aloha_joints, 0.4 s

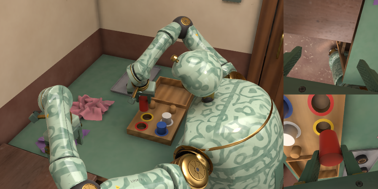R joints 145 21 -110 115 147 -115 17, 472 -133 134, 12 -38 -92, 96 28 1, 40. L joints 146 59 -100 103 164 -135 96, 502 317 224, 0 0 -100, 0 -100 0, 110. Torso joints 139. Base. Camera -40 808 955, 39 -70 -59, -88 -47 -3
[2.552, 1.025, -1.753, 1.795, 2.860, -2.358, 1.679, 1.00, 2.528, 0.370, -1.919, 2.008, 2.569, -2.004, 0.295, 0.36, 0.139, 0.000, 0.000, 0.000]

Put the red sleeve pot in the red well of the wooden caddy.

[2.552, 1.024, -1.752, 1.794, 2.860, -2.357, 1.679, 1.00, 2.450, 0.199, -1.911, 1.975, 2.513, -1.900, 0.381, 0.27, 0.139, 0.000, 0.000, 0.000]
